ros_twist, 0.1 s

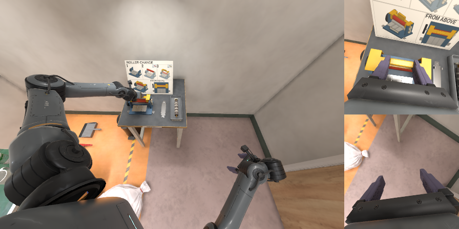R 554 -103 157, 6 32 -95, 100 -4 5, 94. L 428 704 146, 44 46 -77, 72 -69 0, 59. Base. Head 48 58. Camera 207 51 853, 36 40 -84, 74 -67 0

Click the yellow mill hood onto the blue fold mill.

right_twist: {linear: {x: 0.000, y: 0.000, z: 0.000}, angular: {x: 0.00, y: 0.00, z: 0.00}}
right_gripper: {position: 0.094}
left_twist: {linear: {x: 0.001, y: 0.000, z: -0.029}, angular: {x: 0.00, y: 0.00, z: 0.00}}
left_gripper: {position: 0.049}
cmd_vel: {linear: {x: 0.000, y: 0.000}, angular: {z: 0.00}}
head: {pan: 0.00, tilt: 0.00}
